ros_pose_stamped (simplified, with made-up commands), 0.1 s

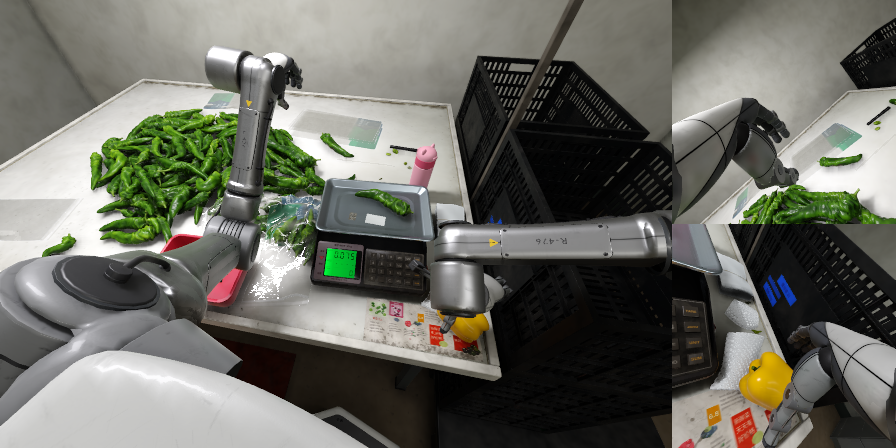R 497 -75 64, 1 -10 -99, 88 -48 6, 104, tips 7 -24 126, 25 127 126, 7 127 127, -11 127 123. L 720 520 319, 50 13 -86, -86 -8 -51, 51, tips 13 -17 134, 25 -84 136, 7 -84 135, -11 -84 131. Camera 124 41 643, 58 33 -75, 50 -87 0
right_pose: {position: {x: 0.4973, y: -0.0751, z: 0.0641}, orientation: {x: 0.859, y: 0.509, z: -0.021, w: 0.047}}
right_gripper: {position: 0.1037}
right_thumb: {thumb_x: 0.0071, thumb_y: -0.0244, thumb_z: 0.1261}
right_index: {index_x: 0.0248, index_y: 0.1267, index_z: 0.1261}
right_middle: {middle_x: 0.0069, middle_y: 0.1271, middle_z: 0.1269}
right_ring: {ring_x: -0.0114, ring_y: 0.1265, ring_z: 0.1229}
left_pose: {position: {x: 0.7196, y: 0.5204, z: 0.3194}, orientation: {x: -0.720, y: 0.641, z: -0.147, w: 0.221}}
left_gripper: {position: 0.0509}
left_thumb: {thumb_x: 0.0131, thumb_y: -0.0170, thumb_z: 0.1341}
left_index: {index_x: 0.0247, index_y: -0.0839, index_z: 0.1359}
left_middle: {middle_x: 0.0065, middle_y: -0.0842, middle_z: 0.1354}
left_ring: {ring_x: -0.0113, ring_y: -0.0843, ring_z: 0.1314}

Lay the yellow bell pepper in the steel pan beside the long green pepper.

right_pose: {position: {x: 0.4971, y: -0.0751, z: 0.0458}, orientation: {x: 0.859, y: 0.510, z: -0.019, w: 0.047}}
right_thumb: {thumb_x: 0.0071, thumb_y: -0.0255, thumb_z: 0.1261}
right_index: {index_x: 0.0248, index_y: 0.1213, index_z: 0.1295}
right_middle: {middle_x: 0.0069, middle_y: 0.1220, middle_z: 0.1303}
right_ring: {ring_x: -0.0114, ring_y: 0.1217, ring_z: 0.1265}
left_gripper: {position: 0.0506}
left_thumb: {thumb_x: 0.0132, thumb_y: -0.0167, thumb_z: 0.1341}
left_middle: {middle_x: 0.0065, middle_y: -0.0836, middle_z: 0.1353}
left_ring: {ring_x: -0.0113, ring_y: -0.0839, ring_z: 0.1313}
